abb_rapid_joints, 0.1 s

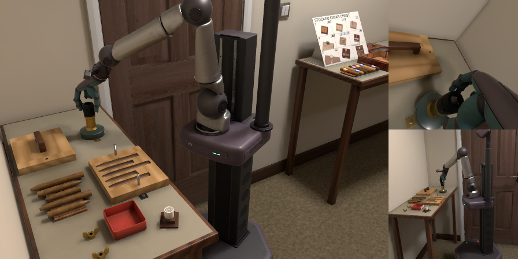R joints 8 13 -51 110 -3 27 22, 319 -392 115, 0 1 -100, 27 -96 -1, 49, tips 15 14 124, 24 79 125, 6 79 125, -10 40 66, -21 39 60. Torso joints 609. Base. Camera 1079 676 674, -71 -53 -47, -59 80 -1
MoveAbsJ [8.4,12.6,-50.6,110.2,-3.2,26.7,21.8], vmax, fine, tool0;
g_MoveTo 49.4;
Set_thumb [14.7,14.4,124.3];
Set_index [24.1,78.9,125.2];
Set_middle [6.5,78.8,125.2];
Set_ring [-9.6,40.1,65.8];
Set_little [-21.5,38.6,59.8];
Set_torso [609.3];
Set_base [0.0,0.0,0.0];

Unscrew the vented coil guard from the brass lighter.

MoveAbsJ [-5.5,22.8,-64.2,105.7,-9.3,37.8,53.6], vmax, fine, tool0;
g_MoveTo 49.9;
Set_thumb [14.7,14.0,124.6];
Set_index [24.2,78.9,125.1];
Set_middle [6.5,78.6,125.1];
Set_ring [-9.6,39.8,65.3];
Set_little [-20.9,39.4,59.3];
Set_base [0.0,0.1,0.0];
